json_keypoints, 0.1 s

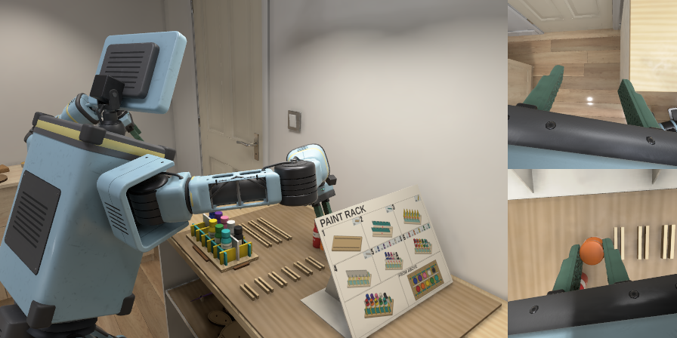R 550 -435 146, -4 -40 -91, -100 9 0, 27. L 414 395 339, 57 0 -82, -41 -86 -29, 70. Base. Camera -354 -932 651, 71 63 -30, 66 -75 -1
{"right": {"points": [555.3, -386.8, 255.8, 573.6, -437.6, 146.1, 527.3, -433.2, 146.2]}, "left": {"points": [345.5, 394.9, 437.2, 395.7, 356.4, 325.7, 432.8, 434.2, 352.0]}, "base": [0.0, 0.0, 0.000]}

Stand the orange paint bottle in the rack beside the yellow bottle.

{"right": {"points": [537.5, -345.2, 274.6, 540.8, -395.1, 165.0, 520.9, -392.8, 165.2]}, "left": {"points": [345.2, 395.4, 436.9, 395.5, 356.8, 325.4, 432.6, 434.7, 351.7]}}
